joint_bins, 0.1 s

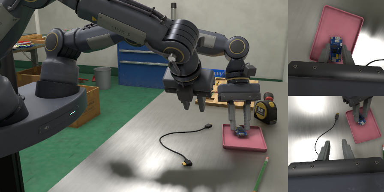R joints -9 54 -6 62 24 63 88, 621 -36 916, 3 60 -80, 100 -5 0, 30. L joints -13 81 -47 26 51 73 103, 730 78 827, 15 -39 -91, -93 -37 0, 29. Torso joints 462. Camera 782 -786 1179, -35 89 -30, 93 37 -1

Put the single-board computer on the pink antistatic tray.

128 128 128 128 128 128 128 69 129 129 128 127 128 127 128 0 128
